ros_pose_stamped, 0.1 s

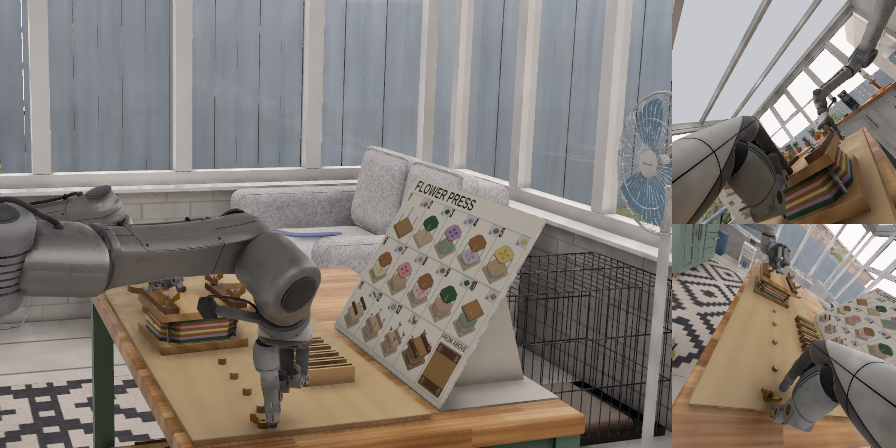R 657 -393 33, 0 0 -100, 40 91 0, 10, tips 15 32 135, 17 69 135, 7 47 81, -11 43 71. L 634 77 81, 31 -73 -61, -23 56 -79, 0, tips 23 -48 87, 18 -52 135, 6 -47 81, -10 -43 72. Base. Camera 274 -1629 526, 34 92 -19, 94 -34 3
right_pose: {position: {x: 0.6573, y: -0.3931, z: 0.0328}, orientation: {x: -0.207, y: -0.978, z: -0.001, w: 0.001}}
right_gripper: {position: 0.0099}
right_thumb: {thumb_x: 0.0154, thumb_y: 0.0319, thumb_z: 0.1347}
right_index: {index_x: 0.0166, index_y: 0.0691, index_z: 0.1350}
right_middle: {middle_x: 0.0068, middle_y: 0.0468, middle_z: 0.0806}
right_ring: {ring_x: -0.0107, ring_y: 0.0434, ring_z: 0.0711}
left_pose: {position: {x: 0.6341, y: 0.0770, z: 0.0809}, orientation: {x: -0.174, y: 0.879, z: -0.434, w: 0.089}}
left_gripper: {position: 0.0000}
left_thumb: {thumb_x: 0.0225, thumb_y: -0.0478, thumb_z: 0.0865}
left_index: {index_x: 0.0184, index_y: -0.0525, index_z: 0.1348}
left_middle: {middle_x: 0.0062, middle_y: -0.0472, middle_z: 0.0807}
left_ring: {ring_x: -0.0105, ring_y: -0.0434, ring_z: 0.0719}
base: {forward: 0.0000, left: 0.0000, turn_left: 0.000}

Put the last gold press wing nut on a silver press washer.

right_pose: {position: {x: 0.6582, y: -0.3936, z: 0.0267}, orientation: {x: -0.206, y: -0.979, z: 0.002, w: 0.001}}
right_gripper: {position: 0.0095}
right_thumb: {thumb_x: 0.0154, thumb_y: 0.0324, thumb_z: 0.1343}
right_index: {index_x: 0.0163, index_y: 0.0693, index_z: 0.1350}
right_middle: {middle_x: 0.0064, middle_y: 0.0468, middle_z: 0.0810}
right_ring: {ring_x: -0.0107, ring_y: 0.0434, ring_z: 0.0710}
left_pose: {position: {x: 0.6341, y: 0.0761, z: 0.0706}, orientation: {x: -0.175, y: 0.882, z: -0.429, w: 0.086}}
left_thumb: {thumb_x: 0.0224, thumb_y: -0.0479, thumb_z: 0.0865}
left_index: {index_x: 0.0223, index_y: -0.0349, index_z: 0.1269}
left_middle: {middle_x: 0.0062, middle_y: -0.0474, middle_z: 0.0813}
left_ring: {ring_x: -0.0112, ring_y: -0.0437, ring_z: 0.0722}
base: {forward: -0.0001, left: 0.0000, turn_left: 0.000}
